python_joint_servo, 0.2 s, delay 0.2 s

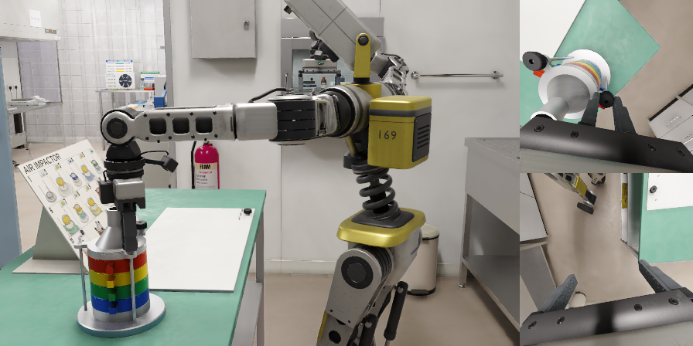R joints 136 71 -100 110 -63 115 -83, 329 -330 372, 0 0 -100, 79 61 0, 110. L joints 77 113 -81 81 -85 88 -156, 192 672 177, 0 0 -100, -82 57 0, 24. Torso joints 465. Base. Camera -504 1298 496, 54 -82 -21, -83 -55 -1
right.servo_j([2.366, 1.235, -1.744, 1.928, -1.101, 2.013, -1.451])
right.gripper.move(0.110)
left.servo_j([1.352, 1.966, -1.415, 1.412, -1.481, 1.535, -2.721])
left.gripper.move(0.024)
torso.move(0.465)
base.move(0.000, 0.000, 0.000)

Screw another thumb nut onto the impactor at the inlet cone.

right.servo_j([2.364, 1.238, -1.746, 1.932, -1.103, 2.009, -1.451])
left.servo_j([1.392, 1.957, -1.438, 1.408, -1.500, 1.557, -2.899])
left.gripper.move(0.039)
torso.move(0.467)
